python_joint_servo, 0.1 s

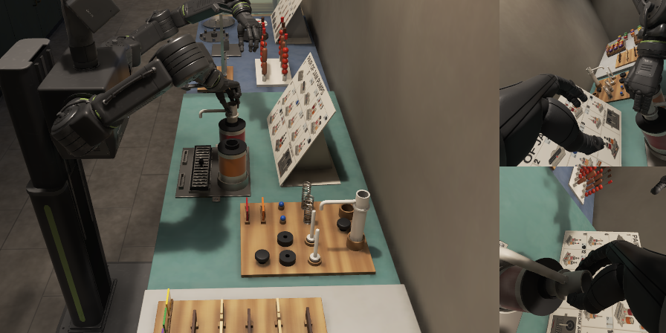R joints 124 -1 -114 109 67 -43 55, 429 154 199, 35 -13 -93, 39 92 2, 25, tips 13 20 104, 20 59 105, 5 56 105, -9 36 47, -18 35 43. L joints 83 75 -59 93 132 -75 -34, 477 297 335, 0 -39 -92, -51 79 -34, 54, tips 13 -6 105, 20 -73 105, 6 -73 105, -8 -34 55, -18 -33 50. Torso joints 681. Base. Camera 475 -1217 957, 0 81 -58, 100 -1 -1
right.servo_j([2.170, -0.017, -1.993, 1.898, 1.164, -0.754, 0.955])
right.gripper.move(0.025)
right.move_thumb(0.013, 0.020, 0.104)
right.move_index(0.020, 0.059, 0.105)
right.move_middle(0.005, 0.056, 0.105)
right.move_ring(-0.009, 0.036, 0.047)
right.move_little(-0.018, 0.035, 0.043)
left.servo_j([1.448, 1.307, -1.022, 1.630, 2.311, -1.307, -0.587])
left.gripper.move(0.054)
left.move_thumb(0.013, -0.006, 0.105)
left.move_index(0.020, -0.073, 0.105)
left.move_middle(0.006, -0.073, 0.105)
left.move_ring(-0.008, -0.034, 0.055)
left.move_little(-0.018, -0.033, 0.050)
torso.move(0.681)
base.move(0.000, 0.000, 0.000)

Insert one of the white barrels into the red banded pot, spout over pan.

right.servo_j([2.094, -0.013, -1.985, 1.905, 1.081, -0.797, 0.980])
right.gripper.move(0.010)
right.move_thumb(0.015, 0.046, 0.095)
right.move_index(0.018, 0.044, 0.101)
right.move_middle(0.005, 0.044, 0.100)
left.servo_j([1.449, 1.308, -1.021, 1.630, 2.312, -1.309, -0.586])
left.move_little(-0.018, -0.033, 0.049)
